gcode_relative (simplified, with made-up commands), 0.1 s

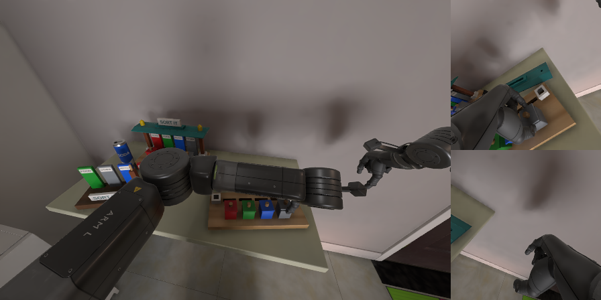R 498 -466 120, 0 0 -100, 95 -31 0, 37, tips 15 11 124, 15 83 126, 6 43 74, -10 40 66, -21 39 59. L 422 -186 76, 0 1 -100, -100 -4 0, 23, tips 15 -20 124, 15 -72 125, 6 -45 63, -10 -43 56, -22 -42 51. Base. Camera 120 -2 499, 81 2 -58, 3 -100 -1

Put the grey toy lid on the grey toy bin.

T1 G91 G1 X0.0 Y0.0 Z0.0 A0.0 B0.0 C0.0 S37.0
T2 G91 G1 X0.0 Y0.0 Z-2.1 A0.0 B0.0 C0.0 S7.6
